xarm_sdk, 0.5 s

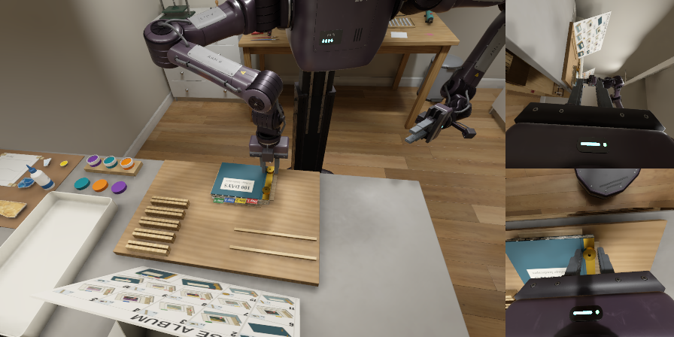R 365 -237 67, 0 0 -100, 19 98 0, 29. L 336 196 132, 48 -88 0, 0 0 100, 24. Base. Camera 908 -265 663, -68 -3 -73, 4 100 -8
right.set_servo_cartesian([364.7, -237.4, 66.7, -180.0, -0.3, 169.0])
right.set_gripper_position(226)
left.set_servo_cartesian([335.7, 195.6, 132.4, 90.0, -0.2, 28.9])
left.set_gripper_position(188)
base.move(0.0, 0.0, 0.0)

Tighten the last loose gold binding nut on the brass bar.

right.set_servo_cartesian([365.7, -237.1, 65.7, -180.4, -0.1, 234.6])
right.set_gripper_position(246)
left.set_servo_cartesian([336.7, 195.7, 132.0, 89.9, -0.1, 28.9])
base.move(0.0, 0.2, 0.0)
